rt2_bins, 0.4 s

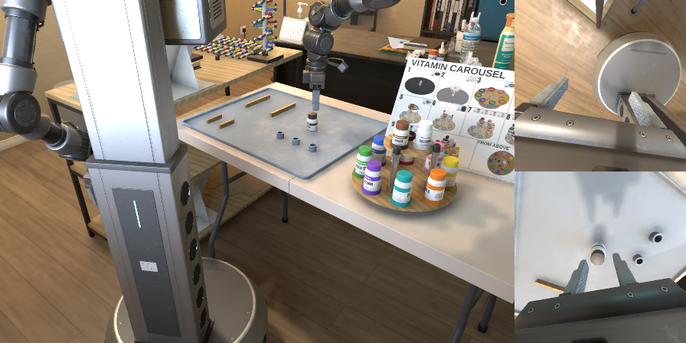R 423 -390 828, 0 0 -100, -99 -10 0, 45. L 96 248 584, 8 -3 -100, -13 -99 2, 110. Base. Camera -934 -457 1373, 84 17 -51, 18 -98 -3

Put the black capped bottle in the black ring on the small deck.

0 132 131 124 127 128 130 152 128 128 128 128 128 128 0 128 128 128
